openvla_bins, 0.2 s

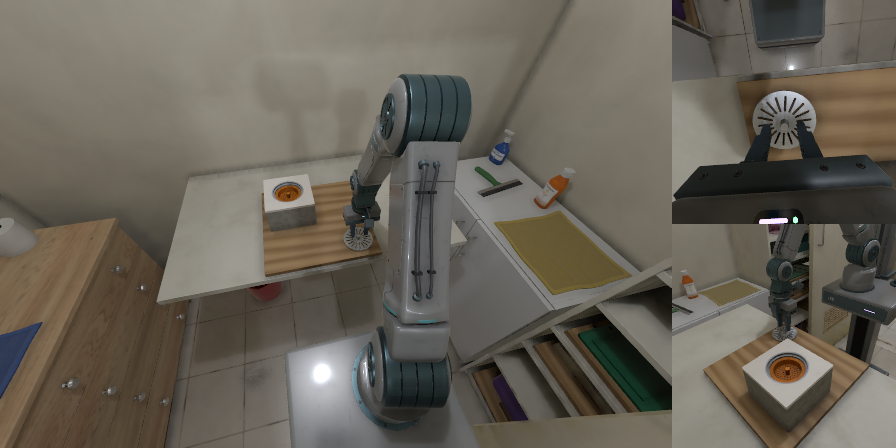R 80 29 844, 0 65 76, -98 16 -15, 36. Camera 719, 0 -65 -76

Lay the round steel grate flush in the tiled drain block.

127 135 137 128 128 128 84
